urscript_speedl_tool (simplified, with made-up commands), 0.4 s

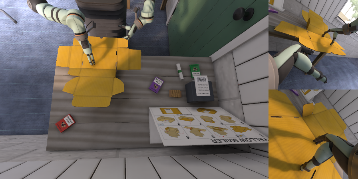R -197 727 350, 0 100 -2, 25 -2 -97, 81, tips 13 -8 103, 18 89 104, 3 90 105. L -39 746 517, -94 34 7, 1 -18 98, 81, tips 13 11 103, 17 -85 105, 4 -90 105. Base. Camera 1500, 7 98 20, 100 -7 0

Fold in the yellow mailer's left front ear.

right: speedl(in_tool([0.000, 0.000, 0.000, 0.00, 0.00, 0.00]), a=5)
right: rq_move(35)
right: set_thumb([0.000, 0.000, 0.000])
right: set_index([0.000, 0.000, 0.000])
right: set_middle([0.000, 0.000, 0.000])
left: speedl(in_tool([0.127, 0.002, 0.024, 0.00, 0.00, 0.01]), a=5)
left: rq_move(0)
left: set_thumb([0.000, 0.000, 0.000])
left: set_index([0.003, -0.006, -0.001])
left: set_middle([0.000, 0.000, 0.000])
set_base([0.000, 0.000, 0.000])
